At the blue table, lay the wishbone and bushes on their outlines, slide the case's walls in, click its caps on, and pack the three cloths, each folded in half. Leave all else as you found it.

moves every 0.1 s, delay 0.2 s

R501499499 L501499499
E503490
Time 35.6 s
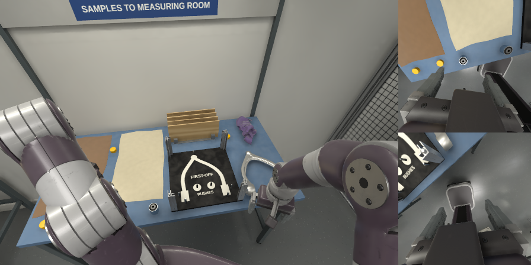C545 R557658316500600501596500471094e557543276 L405664338500600500596500471094e435553305 E517544

E512464
E522432
E530407
E532401
E527417
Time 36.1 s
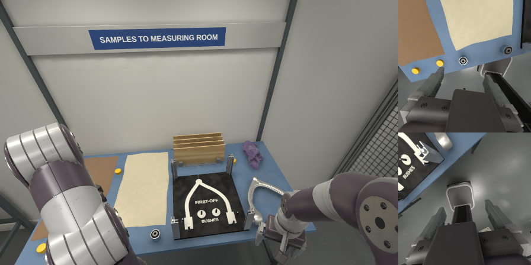C536 R562661311500600501594500466094e559547272 L411668341500600500594500466094e439556307 E521535

E517448
hold
hold
hold
hold
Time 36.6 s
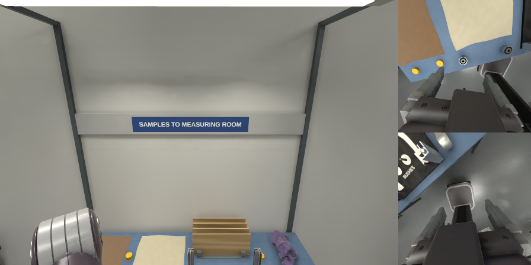C516 R571669302500600500590500456094e564555263 L424675349500600500590500456094e448564312 E527515

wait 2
E500504
E500523
E500553
E500588
E500615
E500627
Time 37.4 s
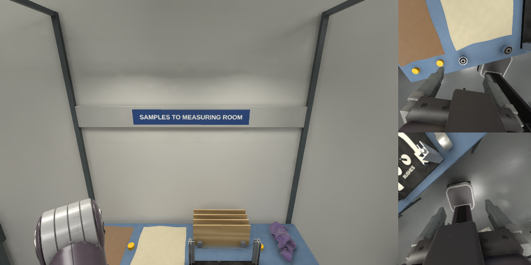C520 R571667302500600500590500455094e564553263 L424674350500600500590500456094e448562312 E527519

E500623
E500603
E500570
hold
hold
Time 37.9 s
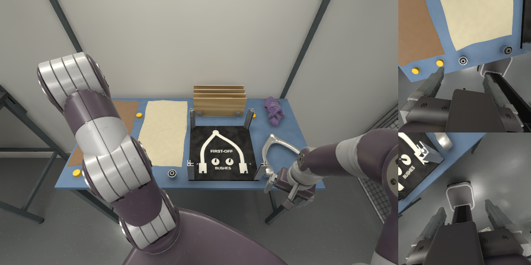C555 R571654308500600500590500456094e564540269 L424661355500600500590500456094e448549318 E527555

hold
hold
hold
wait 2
B500500505
B500500517
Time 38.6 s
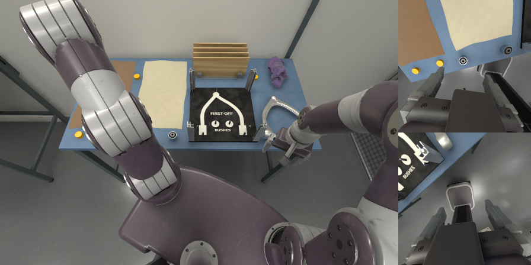C563 R571652310500600500590500456094e564538271 L424659357500600500590500456094e448547320 E527562

B500500533
B500500548
B500500559
B500500566
B500500572
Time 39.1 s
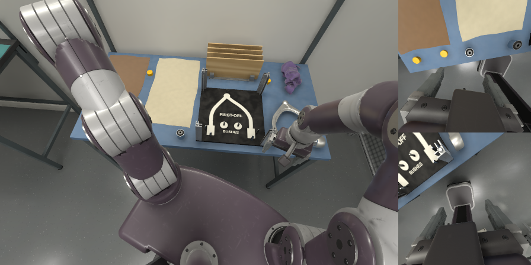C563 R571652310500600500590500456094e564538270 L424659357500600500590500456094e450547321 E527562

B500500574
B500500570
B500500563
B500500552
B500500540
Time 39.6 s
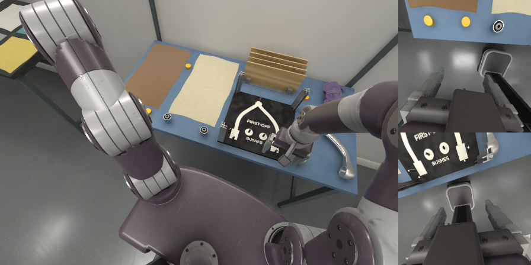C563 R571652310501600500590500455094e564538270 L424659357500600500590500456094e450547321 E527562

B500500524
R501500499 B501499509
B508493501
B518484499
B530475500
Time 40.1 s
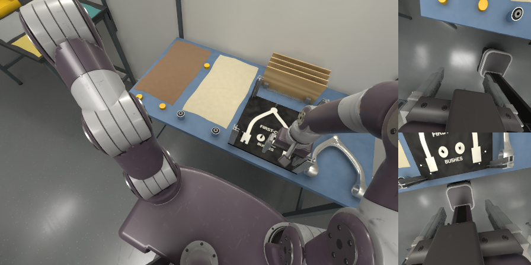C563 R571652310501600500590500456094e564538271 L424659358500600501590500456094e449547320 E527562

B538468500
B544462500
B545461501
B544463501
B539467501
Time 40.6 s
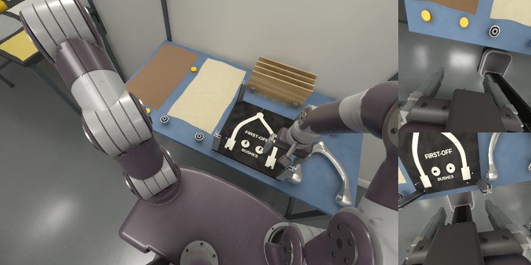C563 R571653310500600500590500455094e561538270 L424658357500600500590500456094e445547318 E527562

B530474500
B520483500
hold
hold
hold
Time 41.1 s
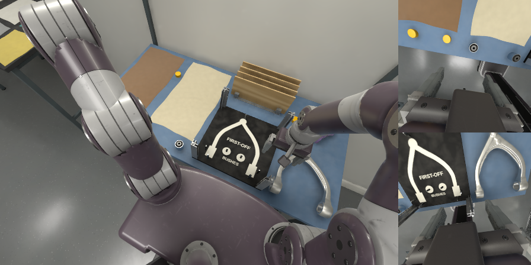C563 R570653310500600500590500456094e561538270 L423658357500600500590500456094e446547319 E527562

hold
hold
hold
hold
hold
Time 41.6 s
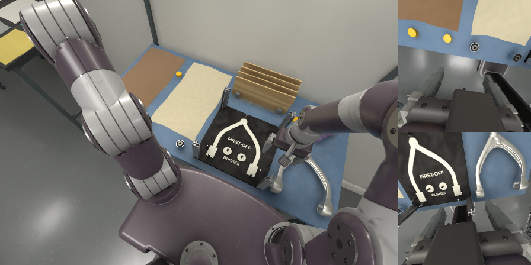C563 R571652310501600500590500456094e564538271 L424659357500600500590500456094e449547320 E527562

hold
hold
hold
E491498
E467492
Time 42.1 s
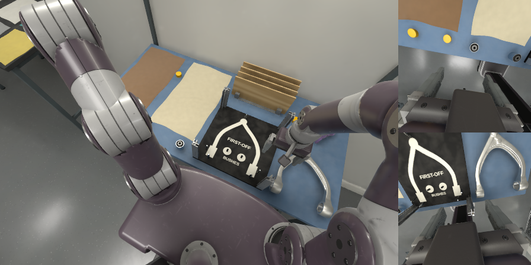C563 R571652310501600500590500456094e564538271 L424659357500600500590500456094e448547320 E527562

E436485
E411480
E406479
E424483
hold
